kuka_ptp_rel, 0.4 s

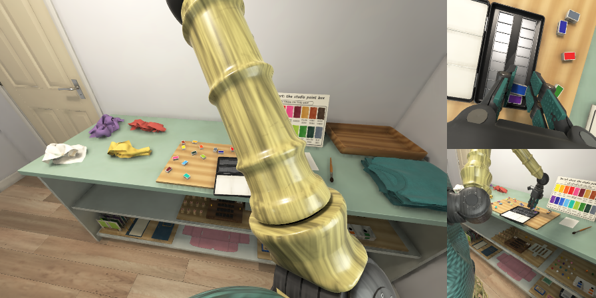R joints 138 2 -55 120 69 -58 38, 527 -567 75, 26 22 -94, 67 -75 1, 29. Torso joints 527. Base. Head -40 36. Camera 118 -57 571, 62 -52 -59, -64 -77 0

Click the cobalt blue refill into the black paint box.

PTP_REL {A1 -0.23, A2 -0.53, A3 1.37, A4 -0.29, A5 -0.98, A6 0.07, A7 -2.26}
GRIP(17.9)
